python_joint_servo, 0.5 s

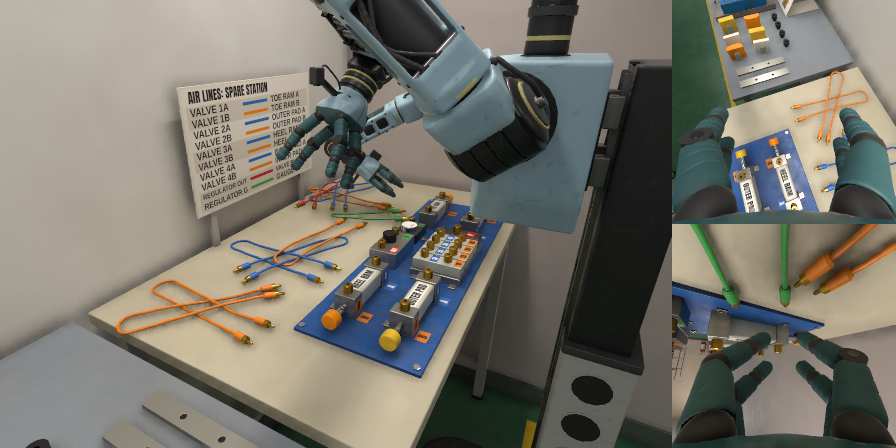R joints 85 28 -123 48 -81 112 -105, 444 -384 89, -68 -42 -61, 53 -85 -1, 26, tips 18 -21 131, 19 21 131, -19 21 131, -19 -21 131. L joints 142 29 -117 131 -70 102 64, 347 201 314, 22 60 -77, 94 -35 0, 112, tips 19 66 131, 19 -66 131, -19 -66 131, -19 66 131. Torso joints 772. Base. Camera -12 738 495, 47 -79 -40, -86 -50 -2
right.servo_j([1.482, 0.483, -2.144, 0.838, -1.422, 1.955, -1.840])
right.gripper.move(0.026)
right.move_thumb(0.018, -0.021, 0.131)
right.move_index(0.019, 0.021, 0.131)
right.move_middle(-0.019, 0.021, 0.131)
right.move_ring(-0.019, -0.021, 0.131)
left.servo_j([2.483, 0.515, -2.041, 2.294, -1.224, 1.784, 1.122])
left.gripper.move(0.112)
left.move_thumb(0.019, 0.066, 0.131)
left.move_index(0.019, -0.066, 0.131)
left.move_middle(-0.019, -0.066, 0.131)
left.move_ring(-0.019, 0.066, 0.131)
torso.move(0.772)
base.move(0.000, 0.000, 0.000)

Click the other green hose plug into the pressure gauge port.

right.servo_j([1.465, 0.474, -2.146, 0.825, -1.431, 1.934, -1.841])
right.gripper.move(0.025)
right.move_thumb(0.018, -0.020, 0.130)
right.move_index(0.019, 0.018, 0.130)
right.move_middle(-0.019, 0.019, 0.130)
right.move_ring(-0.019, -0.019, 0.130)
left.servo_j([2.482, 0.514, -2.042, 2.292, -1.224, 1.784, 1.121])
